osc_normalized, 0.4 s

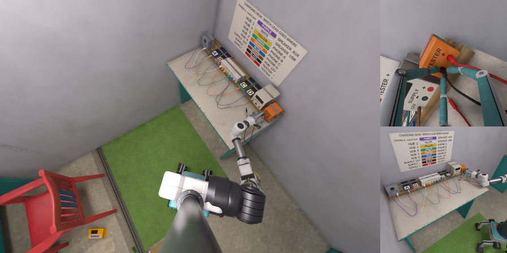R 669 -417 62, 70 -66 -29, -21 20 -96, 18, tips 0 -16 200, 12 8 199, -14 8 199. Base. Camera 29 -1 1142, 35 10 -93, 24 -97 -1

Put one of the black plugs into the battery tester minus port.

[-0.192, 0.180, 0.127, 0.115, 0.124, -0.014, 0.73, 0.000, 0.007, -0.003, 0.014, 0.003, -0.001, 0.005, 0.001, -0.001, 0.000, 0.000, 0.000]
